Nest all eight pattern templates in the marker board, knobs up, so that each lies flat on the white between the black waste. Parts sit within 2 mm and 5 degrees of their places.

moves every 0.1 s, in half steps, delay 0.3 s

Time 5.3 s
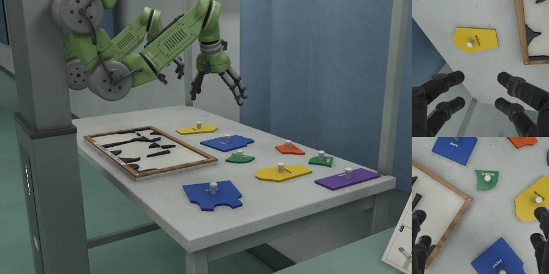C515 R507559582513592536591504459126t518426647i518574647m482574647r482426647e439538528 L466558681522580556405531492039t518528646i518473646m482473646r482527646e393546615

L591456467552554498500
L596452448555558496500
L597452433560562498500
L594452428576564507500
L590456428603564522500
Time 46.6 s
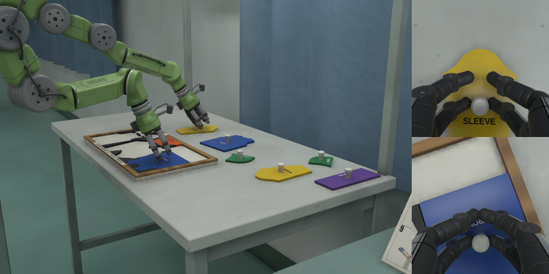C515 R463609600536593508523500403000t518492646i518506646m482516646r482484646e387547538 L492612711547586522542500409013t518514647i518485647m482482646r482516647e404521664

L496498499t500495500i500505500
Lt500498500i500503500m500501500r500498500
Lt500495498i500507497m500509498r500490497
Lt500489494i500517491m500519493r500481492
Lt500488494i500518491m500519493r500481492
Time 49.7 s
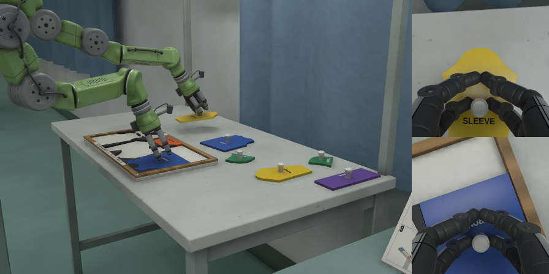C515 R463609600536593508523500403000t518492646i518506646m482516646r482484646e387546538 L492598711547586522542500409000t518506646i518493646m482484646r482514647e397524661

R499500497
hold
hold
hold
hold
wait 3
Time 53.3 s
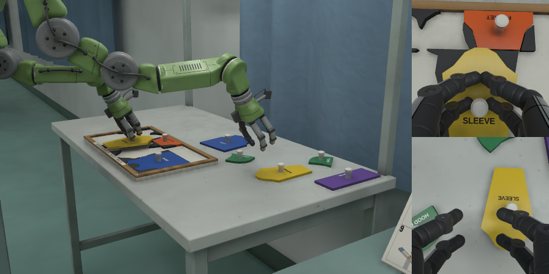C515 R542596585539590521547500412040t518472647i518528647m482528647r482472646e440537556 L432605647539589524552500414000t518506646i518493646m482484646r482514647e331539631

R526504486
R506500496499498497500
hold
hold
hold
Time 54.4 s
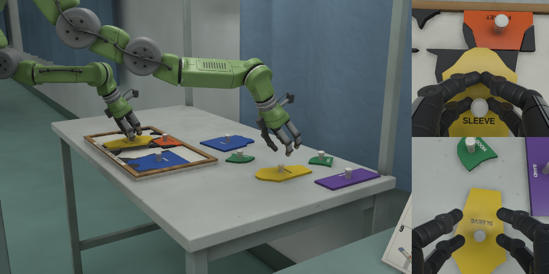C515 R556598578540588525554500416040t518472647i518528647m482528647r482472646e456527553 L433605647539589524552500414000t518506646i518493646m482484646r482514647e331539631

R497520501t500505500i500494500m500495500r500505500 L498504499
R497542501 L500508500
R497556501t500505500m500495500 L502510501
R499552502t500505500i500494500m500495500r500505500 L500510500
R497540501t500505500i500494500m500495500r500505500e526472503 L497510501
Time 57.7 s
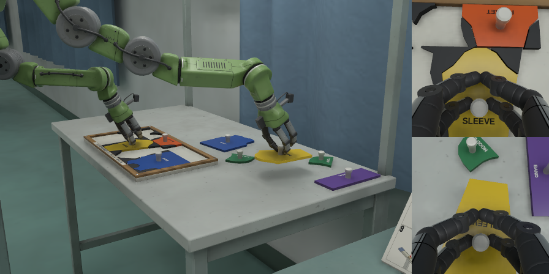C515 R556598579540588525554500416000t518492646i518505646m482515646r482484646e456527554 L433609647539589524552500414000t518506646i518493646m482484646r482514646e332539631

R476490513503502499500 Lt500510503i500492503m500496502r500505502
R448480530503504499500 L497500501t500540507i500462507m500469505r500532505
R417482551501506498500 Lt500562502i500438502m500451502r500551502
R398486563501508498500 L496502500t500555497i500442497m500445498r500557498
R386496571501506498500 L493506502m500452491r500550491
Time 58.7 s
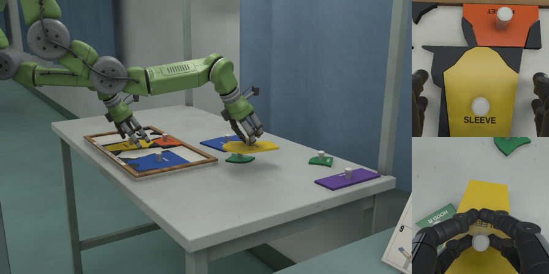C515 R530595595543587524549500413000t518492646i518505646m482515646r482484646e430541557 L433609647539589524552500414126t518573647i518427647m482420645r482579645e332539631

R381500556501494498500 L516430550500492500500t500499500m500502501e525498496
R380498554500494500500e434514478 L521434565500490500500e535496498
R378500549502492501500 L526440580500486500500m500501500
R377500544502490501500 L527448589502484501500
R373500538503488499500 L529450594502484501500
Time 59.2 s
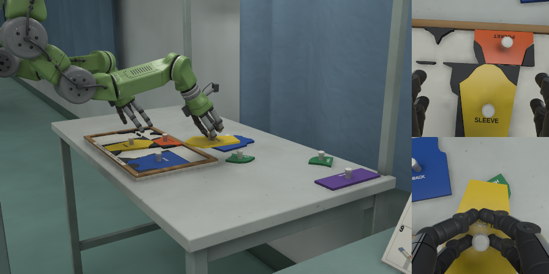C515 R501594611544586525550500413000t518492646i518505646m482515646r482484646e408545554 L435595654538589525555500416126t518574647i518426647m482425646r482575646e334537630

R371500533503488499500 L529452594500484500500
R371504525502486501500 L527456589501486498500
R373510519500486500500 L523458581503486499500
R388524514500486500500i500496498 L520466567502488501500
R409538509502488501500 L516472555500490500500
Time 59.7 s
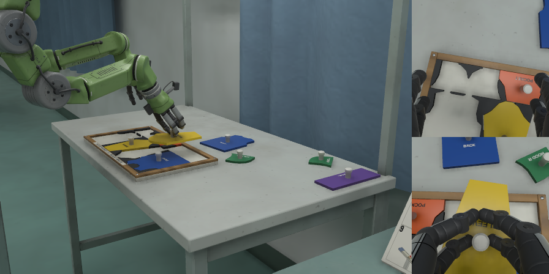C515 R469594622543585529557500418000t518492646i518505646m482515646r482484646e393547544 L442581677534589529565500424126t518574647i518426647m482426647r482575647e349535633

R440544506502492501500 L509482533
R465540502
R485526501
hold
hold
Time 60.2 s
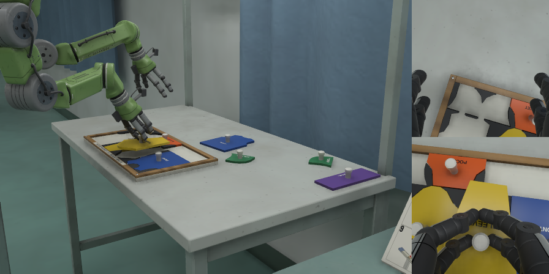C515 R444601625540585534565500424000t518492646i518505646m482515646r482484646e389546533 L447573693532589532572499430126t518574647i518426647m482426647r482575647e360532639

hold
hold
R498500499500498500500
hold
hold
hold
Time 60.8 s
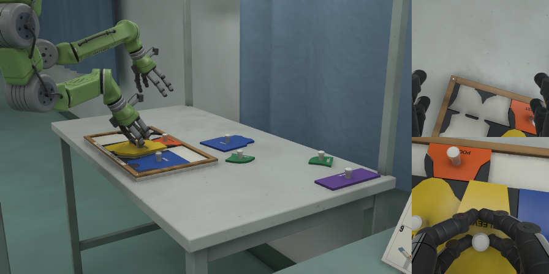C515 R442605626540585534565500424000t518492646i518505646m482515646r482484646e389547532 L447573694532589532572500430126t518574647i518426647m482426647r482575647e360532639

hold
R499498497
hold
R501500498
R501504498
R501508498
R501510498
R498510499
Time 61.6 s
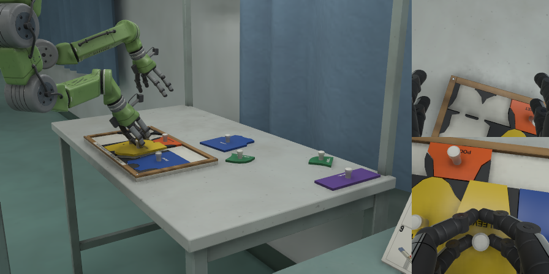C515 R442605626540585535566500425000t518492646i518505646m482515646r482484646e389547532 L447573694532589532572500430126t518574647i518426647m482426647r482575647e360532639

R496508499
R496506499
R498506499
hold
hold
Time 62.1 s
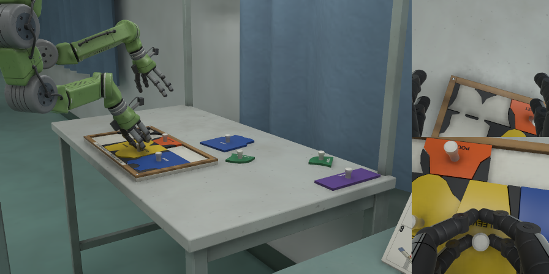C515 R442608625540585535566500425000t518492646i518505646m482515646r482484646e389547532 L447573694532589532572500430126t518574647i518426647m482426647r482575647e360532639

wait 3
R498500495
hold
R499500497
hold
hold
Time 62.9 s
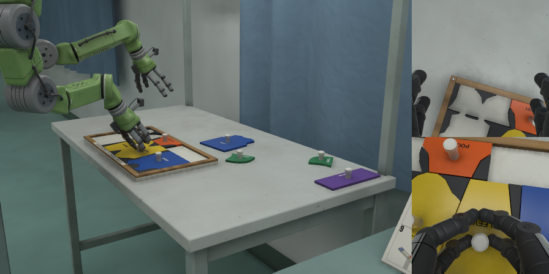C515 R442609625540585535566500425000t518492646i518505646m482515646r482484646e389547532 L447573694532589532572500430126t518574647i518426647m482426647r482575647e360532639

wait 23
Ri500497499
hold
hold
hold
hold
Rt500499499i500499499m500498499r500503499
Rt500490501i500510501m500505500r500497500
Rt500482501i500520501m500511500r500490500
Rt500482501i500522501m500512501r500489501
Rm500509500r500491500
Rm500505500r500495500
Rr500497500
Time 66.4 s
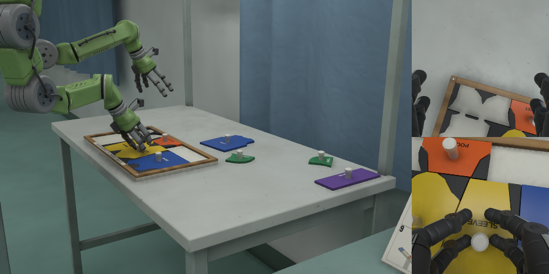C515 R442609625540585535566500425022t518479647i518517647m482521646r482479646e389547532 L447573694532589532572500430126t518574647i518426647m482426647r482575647e360532639

Rr500499500
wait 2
R498496499
R498494499
R503480497
R510460497500502500500
R532444495500508500500
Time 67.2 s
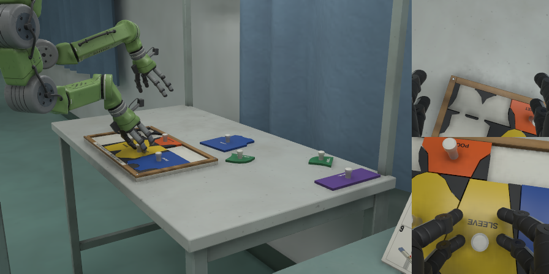C515 R442609625540585535566500425041t518472647i518528647m482528647r482472647e389547532 L447573694532589532572500430126t518574647i518426647m482426647r482575647e360532639

R559440490500516500500
R587450485499522502500
R608470480499526502500
R621486472497528501500
R624496465498528499500
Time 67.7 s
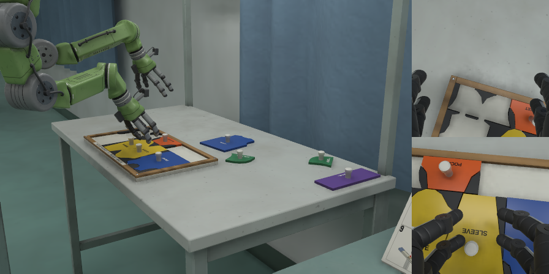C515 R449599624541585533562500421041t518472647i518528647m482528647r482472647e389546535 L447573693532589532572500430126t518574647i518426647m482426647r482575647e360532639

R620498457498526499500
R619500450498524499500
R616500445500522500500
R613502437500522500500
R610500432498520499500
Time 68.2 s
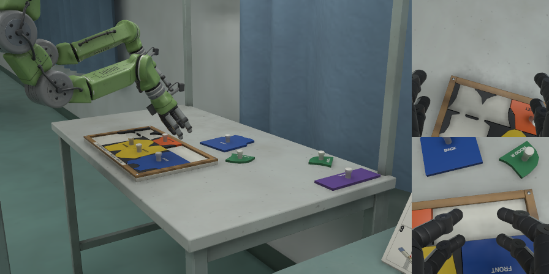C515 R479595616546586522542501409041t518472647i518528647m482528646r482472647e396546548 L447573694532589532572500430126t518574647i518426647m482426647r482575647e360532639

R606500426497518501500
R602502420497516501500
R598504414500514500500
R595504411500510500500
R591504408497508501500
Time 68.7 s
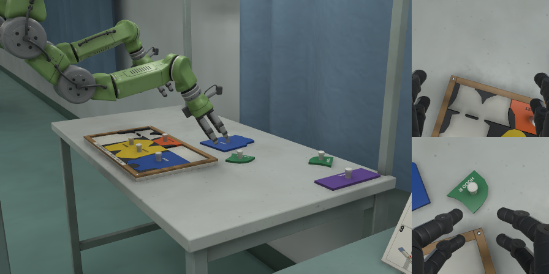C515 R509595600548587513525501403041t518472647i518528647m482528647r482472647e411545555 L447573693532589532572500430126t518574647i518426647m482426647r482575647e360532639

R584504410497506501500
R577506413
R562508425500500500500
R551506438
R530504460498498499500e534496489 Le502498501
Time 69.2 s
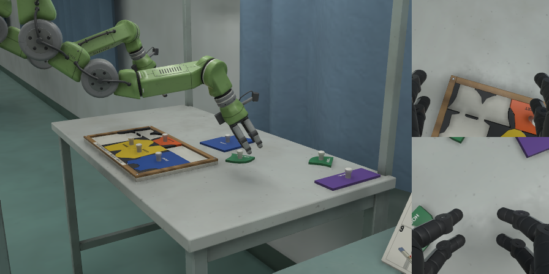C515 R533596577547588508517500401041t518472647i518528647m482528647r482472647e429540554 L447573693532589532572500430126t518574647i518426647m482426647r482575647e360532639

hold
R499498497
hold
hold
hold
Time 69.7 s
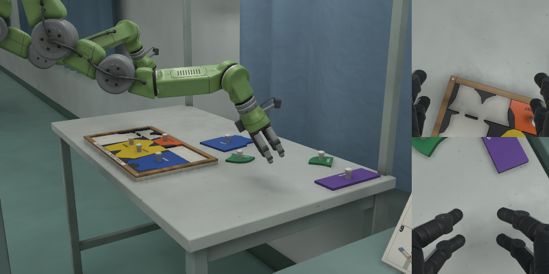C515 R545598564546588508517500402041t518472647i518528647m482528647r482472647e439538551 L447573693532589532572500430126t518574647i518426647m482426647r482575647e359532639

hold
R497498501
R497498503
hold
hold
hold
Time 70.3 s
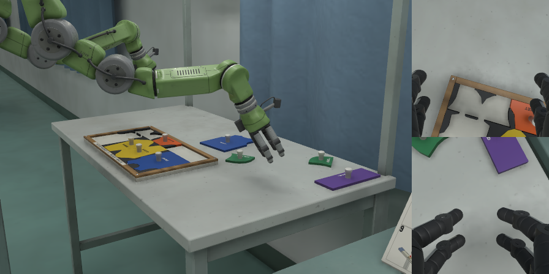C515 R545598564547588508517500402041t518472647i518528647m482528647r482472647e438538551 L447573693532589532572500430126t518574647i518426647m482426647r482575647e360532639

B503498500
B510494500
B521487500
B532480500
B542474500
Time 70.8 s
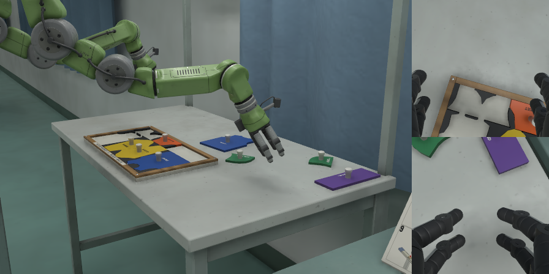C515 R545598564547588508517500402041t518472647i518528647m482528647r482472647e439538551 L448573693532589532572499430126t518574647i518426647m482426647r482575647e360532639

R510510497501500503500 B548470501
R507506498 B552468501
B552467501
B551468500
B547470500
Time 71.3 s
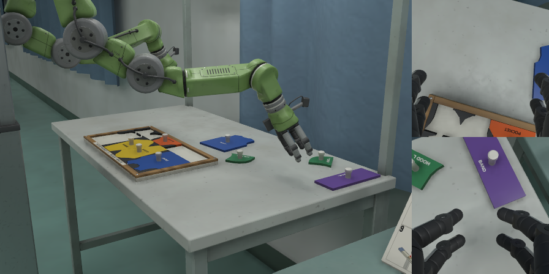C515 R568598564546588508517500402041t518472647i518528647m482528647r482472647e459538551 L471573693532589532572500430126t518574647i518426647m482426647r482575647e380532638

B541474500
B533479500
B523486500
B513493500
hold
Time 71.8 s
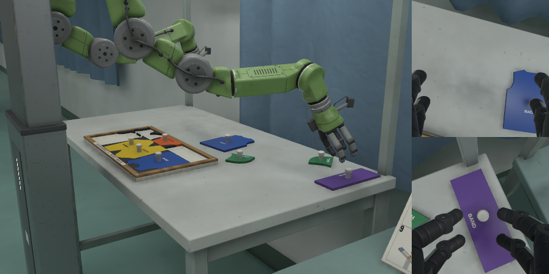C515 R597599564546588509518500402041t518472647i518528647m482528647r482472647e488538550 L500573692532589533572500430126t518574647i518426647m482426647r482575647e409532638

hold
hold
hold
hold
hold
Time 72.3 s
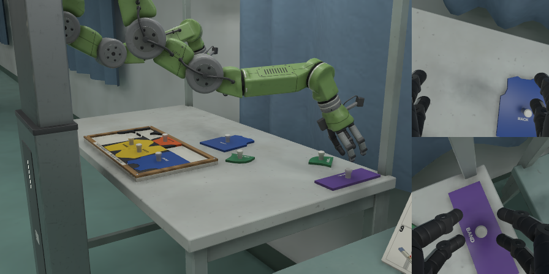C515 R601598564546588509518500402041t518472647i518528647m482528647r482472647e496538550 L504573693532589532572500430126t518574647i518426647m482426647r482575647e416532637

hold
hold
hold
hold
hold
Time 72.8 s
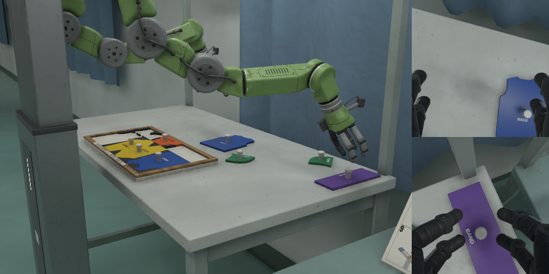C515 R602598564546588509518500402041t518472647i518528647m482528647r482472647e496538550 L505573693532589532572500430126t518574647i518426647m482426647r482575647e417532638

hold
hold
hold
R504520501t500503500i500496500m500497500r500503500
R508542503t500506500i500494500m500495500r500505500
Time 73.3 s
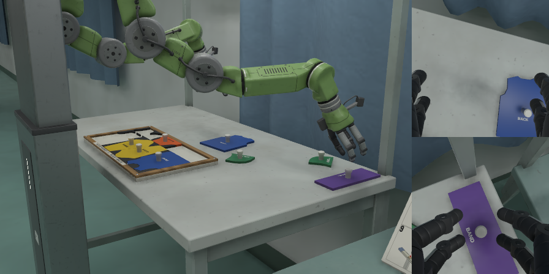C515 R602598564546588509518500402041t518472647i518528647m482528647r482472647e496538550 L504573693532589532572500430126t518574647i518426647m482426647r482575647e417532638

R508554503
R504550501t500506500i500494500m500495500r500505500
R500540500t500506500i500494500m500495500r500505500
R498524499t500506500i500494500m500495500r500505500
R496508499t500506500i500494500m500495500r500505500
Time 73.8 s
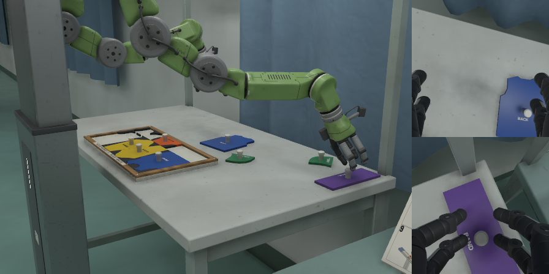C515 R604607564546588508517500402030t518477647i518523647m482524646r482476647e499538550 L504573693532589532572500430126t518574647i518426647m482426647r482575647e417532638

Rt500506500i500494500m500495500r500505500
Rt500506500i500494500m500495500r500505500
Rt500506500i500494500m500495500r500505500
Rt500506500i500494500m500499500r500501500
Rt500506500i500494500m500500499r500500499
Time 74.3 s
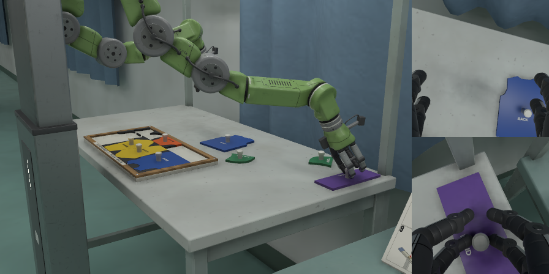C515 R604611564546588509518500402012t518486647i518515647m482517647r482483647e500538550 L504573693532589532572500430126t518574647i518426647m482426647r482575647e417532638

Rt500505499i500494499m500500499r500500499
Rt500503498i500494497m500492497r500508497
Rt500508495i500486492m500483494r500518494
Rt500503498i500495497m500492498r500509498
Rt500501499i500497498m500494498r500506498
Rm500494498r500506498
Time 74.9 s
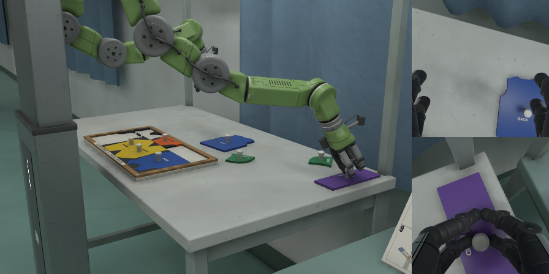C515 R604612564546588509518500402000t518494646i518507647m482516646r482484646e500538550 L505573693532589532572500430126t518574647i518426647m482426647r482575647e417532638

Ri500497499
Ri500497499
R497488501
R497476501
R500460500
R500448500
R498442499
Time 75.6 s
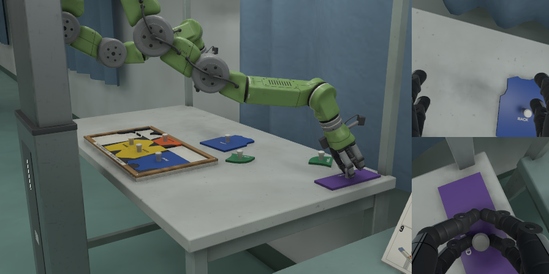C515 R604611564546588509518500402000t518493646i518507646m482516647r482485647e500538550 L505573693532589532572500430126t518574647i518426647m482426647r482575647e417532638

R496446500
R498464499
hold
hold
R497498501
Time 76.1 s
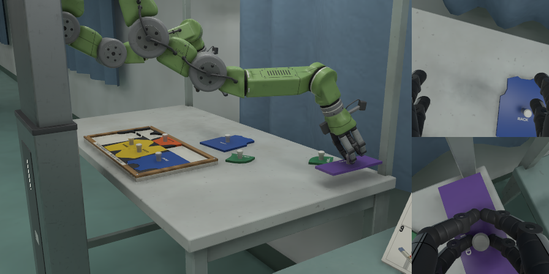C515 R604600564546588509517500402000t518493646i518507646m482516647r482485647e498537550 L505573693532589532572500430126t518574647i518426647m482426647r482575647e417532638

hold
hold
hold
R480484520498486499500
R461474543498470499500
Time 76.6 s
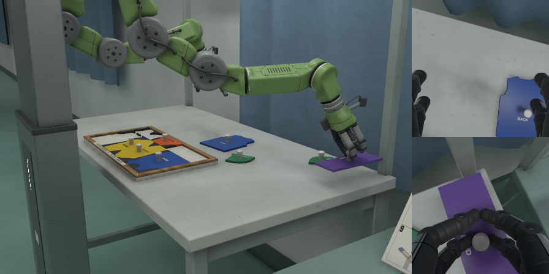C515 R604598564546588509518500402000t518493646i518507646m482516647r482485647e498537550 L505573693532589532572500430126t518574647i518426647m482426647r482575647e417532638

R439478567500456500500
R424490583500448500500
R415498592500442500500
R412498593500442500500
R408498592501446503500
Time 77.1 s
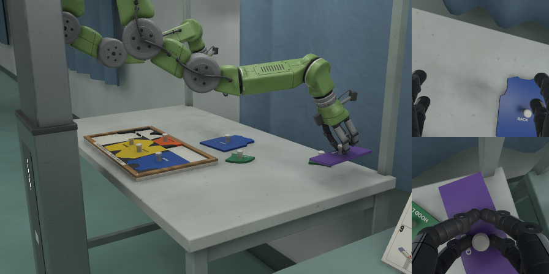C515 R597595572544588516535500406000t518493646i518507646m482516647r482485647e493538551 L505573693532589532572500430126t518574647i518426647m482426647r482575647e417532638

R407500589501448503500
R403500588500450500500
R401500583500454500500
R397498581502456501500e460512504
R394498578501458503500e463512503
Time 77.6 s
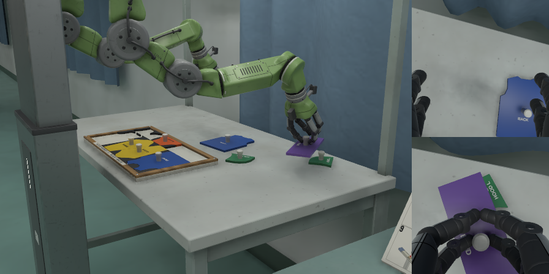C515 R575595596532588534574499433000t518493646i518507646m482516647r482485647e480542553 L505573693532589532572500430126t518574647i518426647m482426647r482575647e417532638

R391498575501460503500e463510503
R391498570499462502500e464504499
R385500564499464502500e462504494
R382500554502466501500e457506488
R377500540502468501500e453508478
